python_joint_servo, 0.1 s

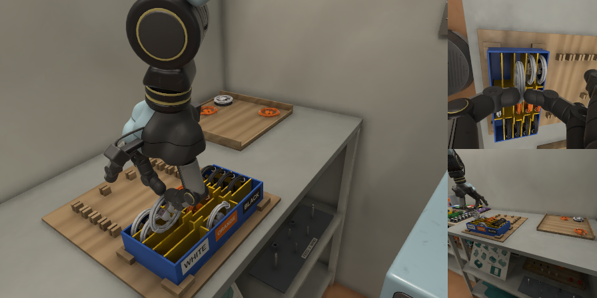R joints -41 16 -11 133 -8 19 32, 512 242 1019, 23 3 -97, 97 11 23, 4, tips 0 -15 158, 30 100 174, 0 12 161, -30 96 176. Torso joints 551. Base. Camera 136 476 1339, 62 -62 -49, -73 -68 -5
arm.servo_j([-0.718, 0.277, -0.192, 2.322, -0.135, 0.335, 0.552])
arm.gripper.move(0.004)
arm.move_thumb(0.000, -0.015, 0.158)
arm.move_index(0.030, 0.100, 0.174)
arm.move_middle(0.000, 0.012, 0.161)
arm.move_ring(-0.030, 0.096, 0.176)
torso.move(0.551)
base.move(0.000, 0.000, 0.000)

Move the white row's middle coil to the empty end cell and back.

arm.servo_j([-0.715, 0.288, -0.192, 2.317, -0.134, 0.324, 0.550])
arm.gripper.move(0.000)
arm.move_thumb(0.000, -0.008, 0.154)
arm.move_index(0.030, 0.098, 0.175)
arm.move_middle(0.000, 0.000, 0.154)
